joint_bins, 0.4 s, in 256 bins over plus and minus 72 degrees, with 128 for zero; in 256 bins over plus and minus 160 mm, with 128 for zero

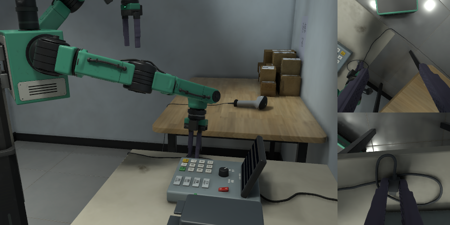R joints 73 26 -96 31 -93 81 -28, 520 -257 16, -18 -12 -98, 57 -82 -1, 16. L joints 136 7 -94 83 135 -98 77, 387 -54 422, 0 0 -100, 0 100 0, 80. Torso joints 742. Camera -109 -1101 513, 50 81 -30, 85 -53 -2

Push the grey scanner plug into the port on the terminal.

139 151 128 166 123 127 155 0 128 128 128 129 128 128 128 255 128
